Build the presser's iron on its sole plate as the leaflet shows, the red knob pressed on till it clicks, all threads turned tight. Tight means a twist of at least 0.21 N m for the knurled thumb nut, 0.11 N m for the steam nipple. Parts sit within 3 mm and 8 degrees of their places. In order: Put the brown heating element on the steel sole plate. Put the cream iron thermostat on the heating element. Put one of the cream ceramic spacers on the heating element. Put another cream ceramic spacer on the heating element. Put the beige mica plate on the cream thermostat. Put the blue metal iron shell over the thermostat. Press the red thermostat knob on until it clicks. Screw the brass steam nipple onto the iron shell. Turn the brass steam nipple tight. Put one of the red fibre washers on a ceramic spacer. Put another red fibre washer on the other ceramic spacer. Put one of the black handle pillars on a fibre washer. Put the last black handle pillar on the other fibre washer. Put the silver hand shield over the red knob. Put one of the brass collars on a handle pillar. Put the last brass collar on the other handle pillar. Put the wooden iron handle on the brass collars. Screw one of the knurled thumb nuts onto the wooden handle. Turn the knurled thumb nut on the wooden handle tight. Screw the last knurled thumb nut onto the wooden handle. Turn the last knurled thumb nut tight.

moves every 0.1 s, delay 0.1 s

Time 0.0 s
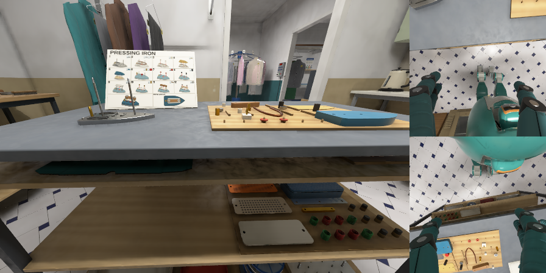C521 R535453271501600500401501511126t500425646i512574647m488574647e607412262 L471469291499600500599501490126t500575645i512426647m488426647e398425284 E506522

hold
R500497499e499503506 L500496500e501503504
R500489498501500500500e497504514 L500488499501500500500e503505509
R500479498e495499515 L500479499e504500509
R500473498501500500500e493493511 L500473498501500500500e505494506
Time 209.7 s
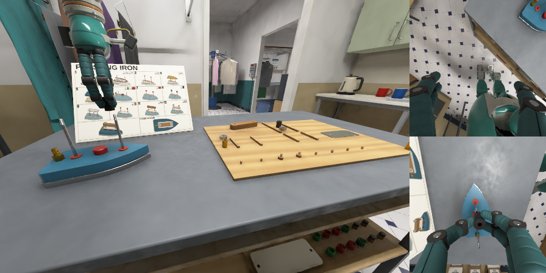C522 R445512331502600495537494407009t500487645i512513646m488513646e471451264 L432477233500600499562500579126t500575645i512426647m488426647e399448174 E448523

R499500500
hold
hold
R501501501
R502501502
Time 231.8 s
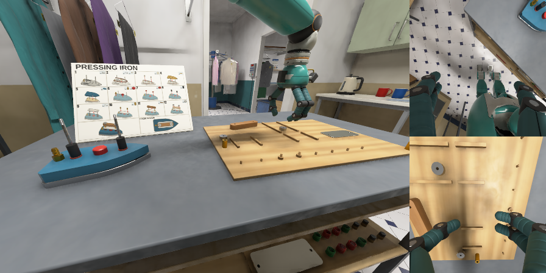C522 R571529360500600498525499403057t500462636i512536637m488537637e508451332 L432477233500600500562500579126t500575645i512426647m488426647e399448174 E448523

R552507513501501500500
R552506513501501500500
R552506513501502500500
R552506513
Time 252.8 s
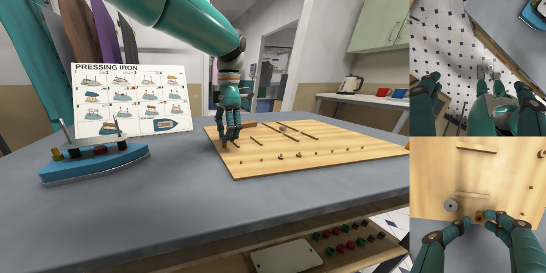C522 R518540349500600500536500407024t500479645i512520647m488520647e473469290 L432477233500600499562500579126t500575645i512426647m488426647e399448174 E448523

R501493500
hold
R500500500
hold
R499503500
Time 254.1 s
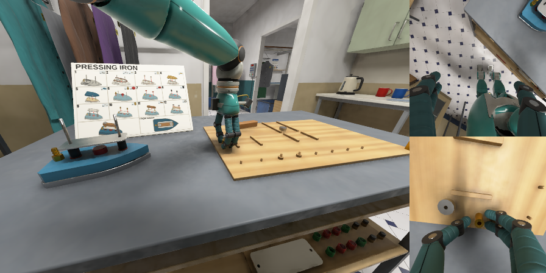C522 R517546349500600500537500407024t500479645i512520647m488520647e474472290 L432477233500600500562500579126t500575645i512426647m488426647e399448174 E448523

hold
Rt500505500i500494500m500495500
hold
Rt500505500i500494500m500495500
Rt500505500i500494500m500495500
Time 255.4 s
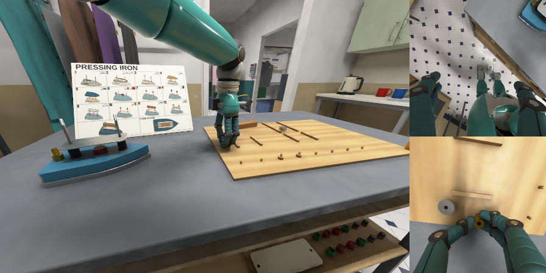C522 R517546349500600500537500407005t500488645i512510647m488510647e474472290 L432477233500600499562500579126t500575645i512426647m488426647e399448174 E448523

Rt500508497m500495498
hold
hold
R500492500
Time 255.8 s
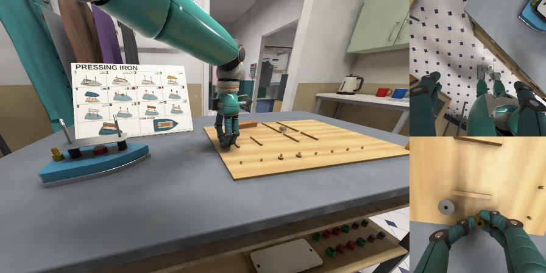C522 R517546349500600500537500407004t500489645i512510647m488510646e474472290 L432477233500600499562500579126t500575645i512426647m488426647e399448174 E448523

R498483500
R489474497
R477471493500500499500
R464473491
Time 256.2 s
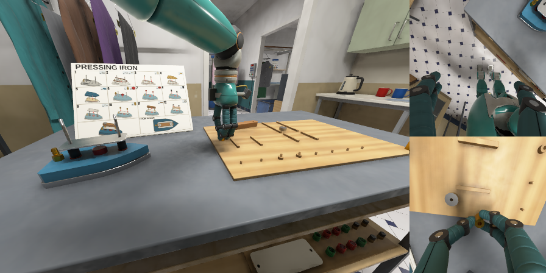C522 R514538348500600500537500407004t500489645i512510647m488510646e473468288 L432477233500600499562500579126t500575645i512426647m488426647e399448174 E448523

R455478489499499499500
R452480488
R451480488499500499500
R452481487e498490474
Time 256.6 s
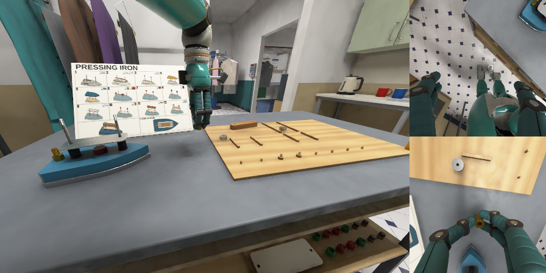C522 R495528343501600499538499408004t500489645i512510647m488510646e470463275 L432477233500600499562500579126t500575645i512426647m488426647e399448174 E448523

R452481487e499490478
R451481487499500500500e500492482
R451481488499500499500e500494486
R451481488e501494489
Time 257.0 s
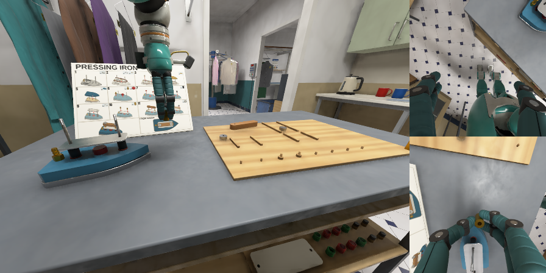C522 R473519338502600498538497407004t500489645i512510647m488510646e470460265 L432477233500600499561500579126t500575645i512426647m488426647e399448174 E448523

R452484487e501495493
R453486488499500500500e501495497
R457492489t500508497i500492497m500494498e500498501
R467495492t500509496e500499502
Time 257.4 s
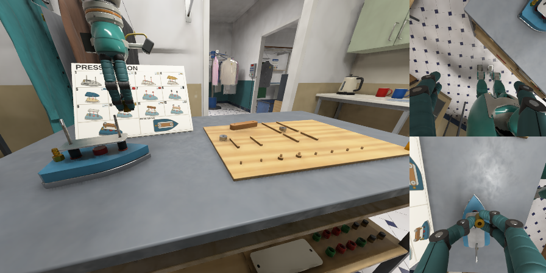C522 R450513332504600497538496408004t500489645i512510647m488510646e470458262 L432477233500600499562500579126t500575645i512426647m488426647e399449174 E448523

R478497495i500491496m500493497e500499502
R489499497t500510496e500499501
Ri500490496
hold
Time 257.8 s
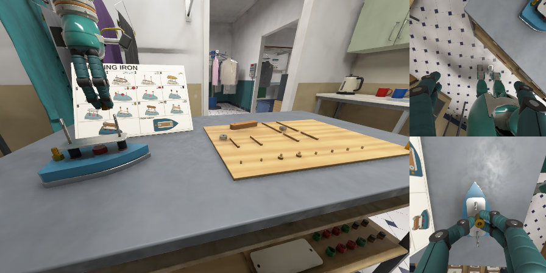C522 R444512330504600497538496408004t500489645i512510647m488510646e470457263 L432477233500600499562500579126t500575645i512426647m488426647e399448174 E448523

Rt500508497i500492497m500494498
Rt500507497i500493497m500495498
R502501501
R503502503
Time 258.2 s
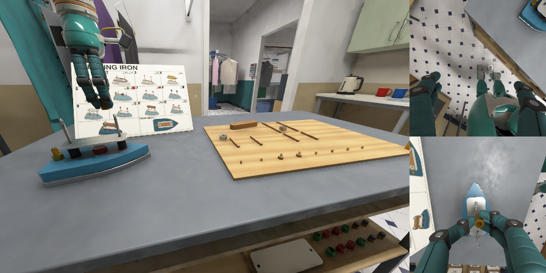C522 R444512330503600497538496408004t500488645i512510647m488510646e470457262 L432477233500600500562500579126t500575645i512426647m488426647e399448174 E448523

R504503504
R504502504
R504502503
R503502502501501500500
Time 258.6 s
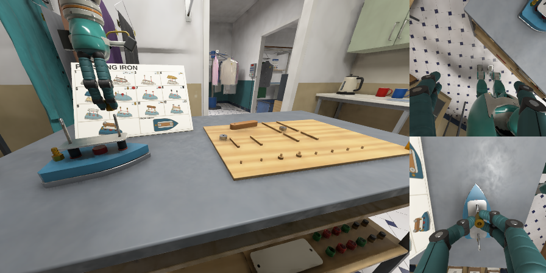C522 R446513332503600497538496408004t500488645i512510647m488510646e470457263 L432477233500600499562500579126t500575645i512426647m488426647e399448174 E448523

R502503502
R501504501
R501505500
R500506500
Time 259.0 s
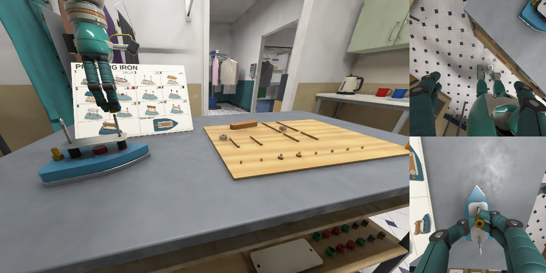C522 R447514333503600498537497407004t500488645i512510647m488510646e470458263 L432477233500600499561500579126t500575645i512426647m488426647e399448174 E448523

R500505500
R500505500
hold
hold
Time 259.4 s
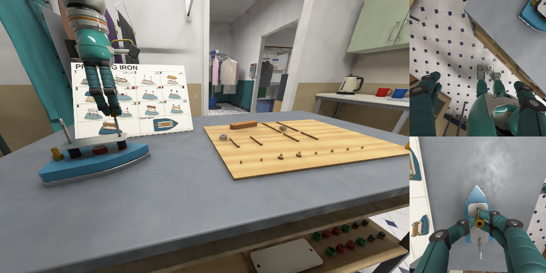C522 R447517332503600498537497407004t500488645i512510647m488510646e470459263 L432477233500600499562500579126t500575645i512426647m488426647e399448174 E448523

hold
R500506500
R500513500
R500520500
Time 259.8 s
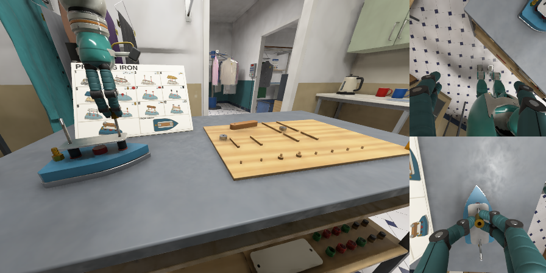C522 R447519333503600498537497407004t500488645i512510647m488510646e469461263 L432477233500600500562500579126t500575645i512426647m488426647e399448174 E448523

R500524500
R500522500
R500516500t500506498i500495498m500496499
R500508500t500502499i500498499m500499499
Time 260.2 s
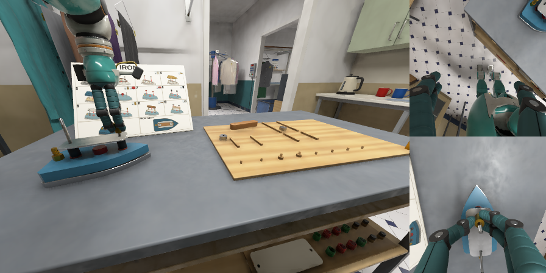C522 R447527332503600498537496407004t500488645i512510647m488510646e469464263 L432477233500600499562500579126t500575645i512426647m488426647e399448174 E448523

Rt500499500i500501500m500501500
R500500500t500498500i500502500m500502500
Rt500497500i500503500m500503500
Rt500496500i500504500m500504500
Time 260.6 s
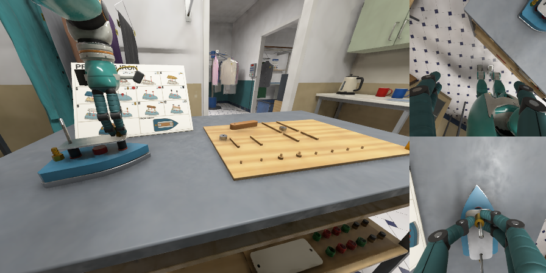C522 R447529332503600498537497407008t500486646i512512647m488512647e469465263 L432477233500600500562500579126t500575645i512426647m488426647e399448174 E448523

Rt500496500i500505500m500505500
hold
Rm500502500
hold
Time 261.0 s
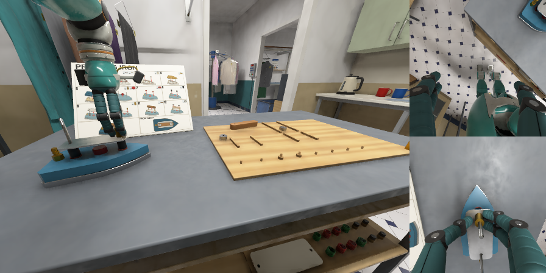C522 R447529332503600498537497407018t500482646i512517647m488517647e469466263 L432477233500600499562500579126t500575645i512426647m488426647e399448174 E448523

hold
Ri500500499
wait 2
R500491500
R500481500t500497500i500503500m500503500
R500468500
R503461500m500503500
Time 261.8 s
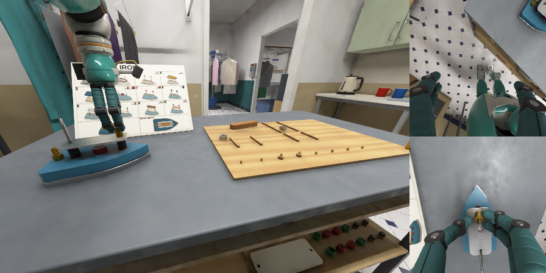C522 R447525332503600498537497407019t500482646i512518646m488517646e469464263 L432477233500600499562500579126t500575645i512426647m488426647e399448174 E448523

R518466502e502480498
R535480503
R547494503
R552503503
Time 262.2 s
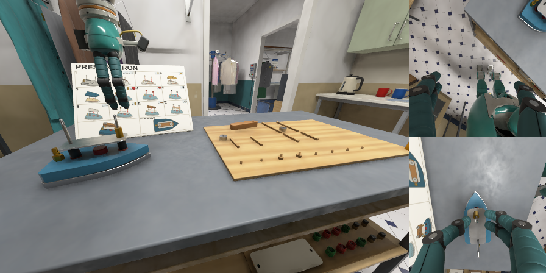C522 R457511333503600498537497407024t500479646i512520646m488520647e470456261 L432477233500600500562500579126t500575645i512426647m488426647e399448174 E448523

R554506503500499500500
R554507503
R554507504
R554507504e500496513
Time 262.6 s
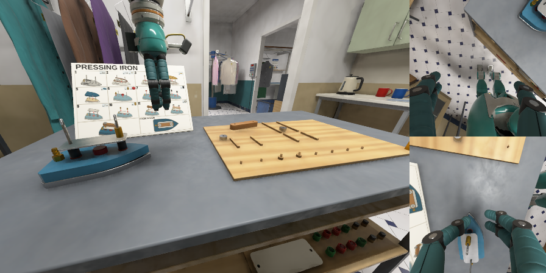C522 R481514335502600498538497407024t500479646i512520646m488520647e470457262 L432477233500600500562500579126t500575645i512426647m488426647e399448174 E448523

R554507504e501495517
R554507504e501496522
R554507504
R554508503500499500500
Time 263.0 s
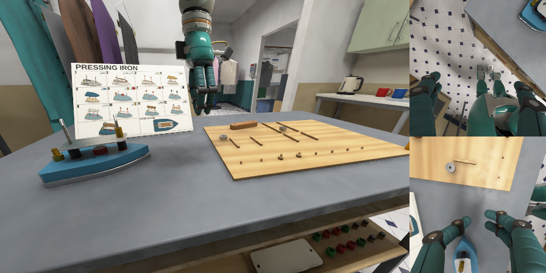C522 R501516336502600498538497407024t500479646i512520646m488520647e470455269 L432477233500600500562500579126t500575645i512426647m488426647e399448174 E448523

R553506504
R554507504
R554507504
R554507504
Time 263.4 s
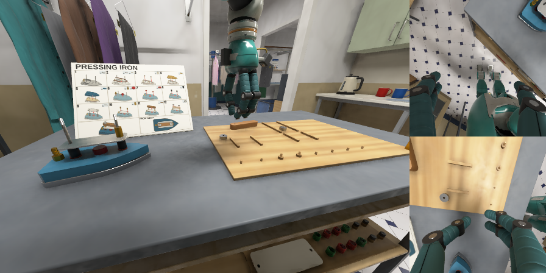C522 R525519338502600498538498408024t500479646i512520646m488520647e473454285 L432477233500600500562500579126t500575645i512426647m488426647e399448174 E448523

R554507504501500500500e521496548
R554506504
R554506504
R554507504
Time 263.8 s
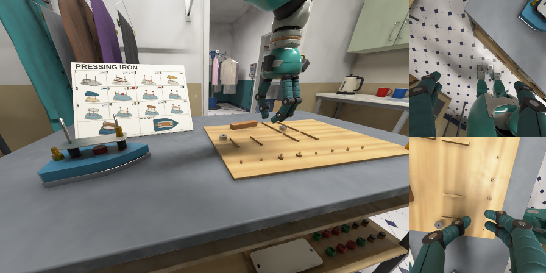C522 R552523339501600499538498408024t500479646i512520646m488520647e486453311 L432477233500600500561500579126t500575645i512426647m488426647e399448174 E448523

R554507503500499500500
R554507503
R554507504
R554507504
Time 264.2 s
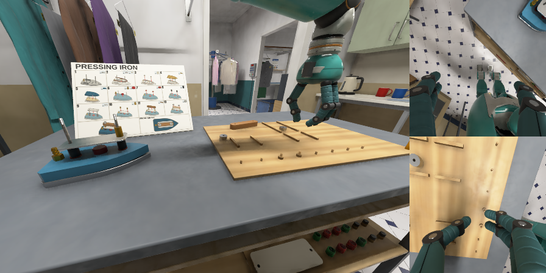C522 R572525341501600498539498408024t500479646i512520646m488520647e499454326 L432477233500600500562500579126t500575645i512426647m488426647e399448174 E448523

R553507503501500500500
R553507503
R554506504
R554506504
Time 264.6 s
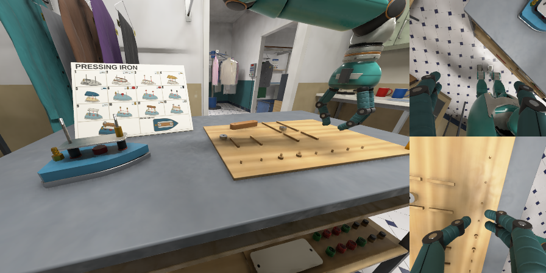C522 R599529342501600499539499408024t500479646i512520646m488520647e528457342 L432477233500600500562500579126t500575645i512426647m488426647e399448174 E448523

R554507503
R554507503
R554507503501499500500
R553506504
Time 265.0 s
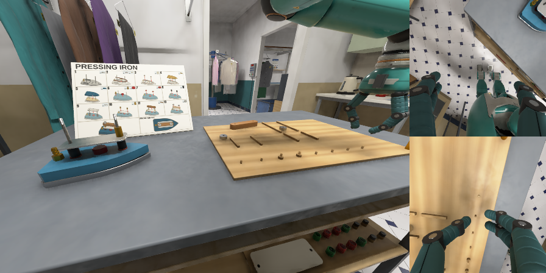C522 R619531344501600499539499408024t500479646i512520646m488520647e545459345 L432477233500600500562500579126t500575645i512426647m488426647e399448174 E448523

R554506504
R553507503
R550507502
R545506503501500500500
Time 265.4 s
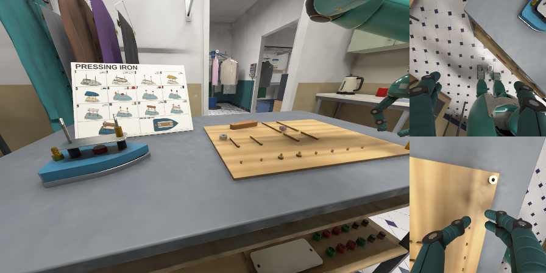C522 R643534345500600499540499408024t500479646i512520646m488520647e570460343 L432477233500600500562500579126t500575645i512426647m488426647e399448174 E448523

R536504503
R525502502
R512501501
hold
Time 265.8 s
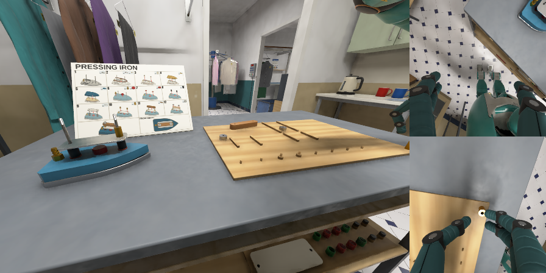C522 R658536346499600500540500408024t500479646i512520646m488520647e587458336 L432477233500600500562500579126t500575645i512426647m488426647e399448174 E448523

R500500500
hold
R500501500
R499505498500499500500
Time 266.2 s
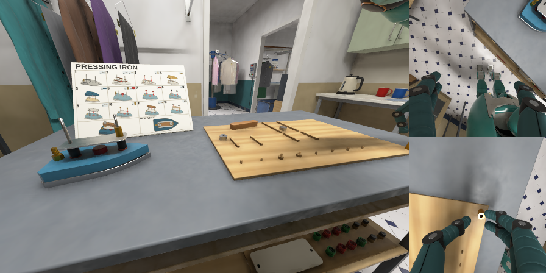C522 R660536346500600500540500408024t500479646i512520646m488520647e588458336 L432477233500600499561500579126t500575645i512426647m488426647e399448174 E448523

R498510496500497500500
R498514496500497499500e502498499
R498516497500498500500e511485491
R499515498e516480486
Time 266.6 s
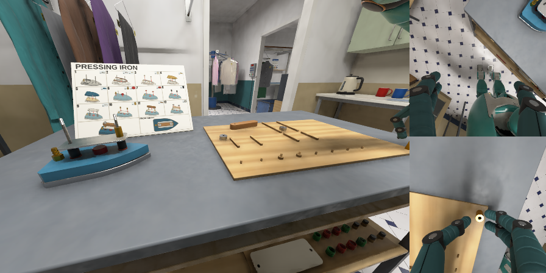C522 R659541345500600500543500410024t500479646i512520646m488520647e589458335 L432477233500600500562500579126t500575645i512426647m488426647e399448174 E448523

R500513500e514486488
R500508501e507494494
Re502497497
R500500500
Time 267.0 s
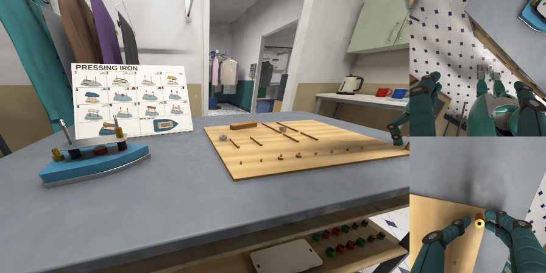C522 R658546345500600500544500410024t500479646i512520646m488520647e594452331 L432477233500600500562500579126t500575645i512426647m488426647e399448174 E448523

Rt500505500i500497500m500496500
Ri500496500m500495500
Rt500505500i500496500m500495500
Rt500506500i500496500m500495500
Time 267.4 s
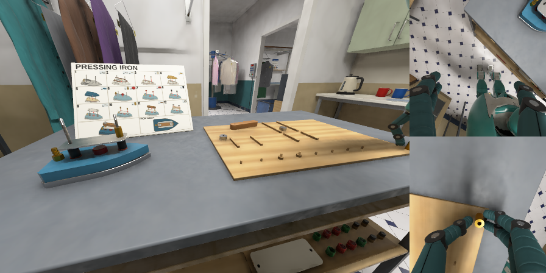C522 R659546345500600500544500410015t500484646i512517646m488516647e595452330 L432477233500600500562500579126t500575645i512426647m488426647e399448174 E448523

Rt500505500i500496500m500495500
Rt500505500i500496500m500495500
Rt500506500i500496500m500495500
Rt500500499i500501500m500494500
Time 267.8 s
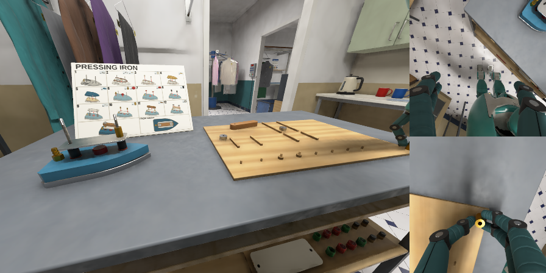C522 R659546345500600500544500410007t500488646i512514647m488512647e595452330 L432477233500600499562500579126t500575645i512426647m488426647e399448174 E448523

Rt500500499i500501500m500494500
Rm500493499
Rt500507498i500496499m500496498
Rt500511497i500493498m500495497
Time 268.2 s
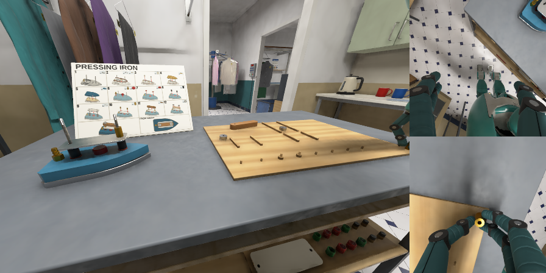C522 R659546345500600500544500410007t500487646i512515647m488507647e595452330 L432477233500600499561500579126t500575645i512426647m488426647e399448174 E448523

Rt500509497m500497498
Rt500508497i500491497m500497498
hold
Rt500508496i500490496
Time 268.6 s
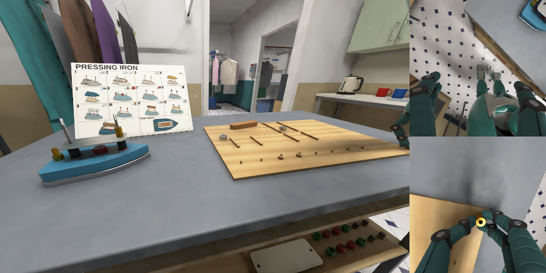C522 R659546345500600500544500410003t500490646i512515647m488506646e595452330 L432477233500600499562500579126t500575645i512426647m488426647e399448174 E448523

hold
R500499500
R500492500
R497484500e488498507
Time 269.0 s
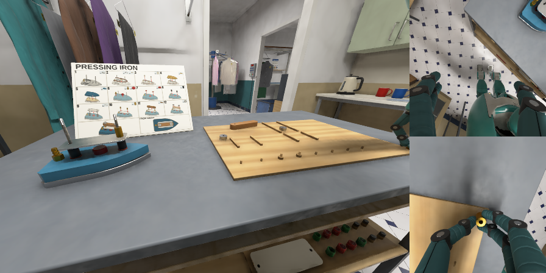C522 R659545345500600500544500410003t500491645i512515647m488506646e594452330 L432477233500600499562500579126t500575645i512426647m488426647e399448174 E448523

R485479498e472497515
R470477497e458495520
R457482497e448496522
R449489496500500499500t500509496i500488496
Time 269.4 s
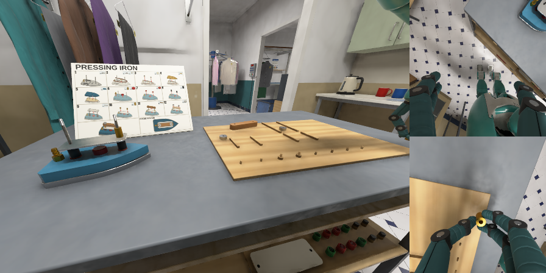C522 R650536344500600500544500410003t500491645i512515647m488506646e583451336 L432477233500600499561500579126t500575645i512426647m488426647e399449174 E448523

R446493495t500510496i500488495m500497499
R445493494i500487495
R445494494499501501500
R445494494
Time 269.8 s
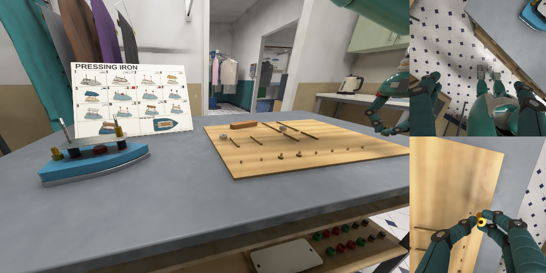C522 R623532341501600500543500410002t500491645i512515647m488506646e553446343 L432476233500600499562500579126t500575645i512426647m488426647e399448174 E448523

R445494494499501500500
R446494495
R445494495t500509496i500488495m500499499
R445493494499500500500t500507497i500489496m500500501
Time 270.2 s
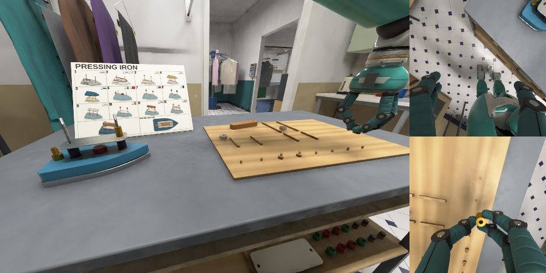C522 R602530339502600500542499409002t500491645i512515647m488506646e535443340 L432477233500600499562500579126t500575645i512426647m488426647e399448174 E448523

R445493494e444499477
R446494495m500499500e445502473
R446494495499501500500t500508497m500498499
R445494495
